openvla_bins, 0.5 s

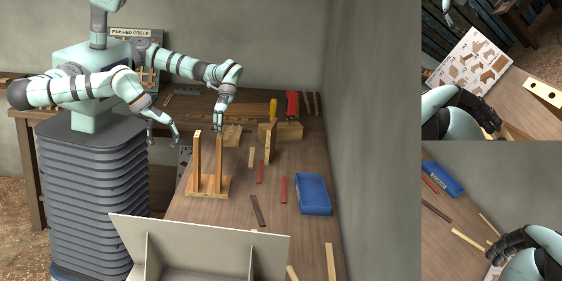R -137 5 1366, -1 91 41, 99 7 -13, 45, tips 13 10 104, 18 68 106, 4 68 105. L 28 -41 1651, -3 94 35, 23 -33 92, 14, tips 11 -28 103, 18 -54 105, 4 -55 105. Base. Camera 893, 2 -91 -41

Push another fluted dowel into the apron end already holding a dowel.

129 128 128 128 128 128 141 128 128 128 128 128 128 128 128 128 128 129 129 128 128 128 71 129 131 129 128 128 128 128 128 128 128 128 128
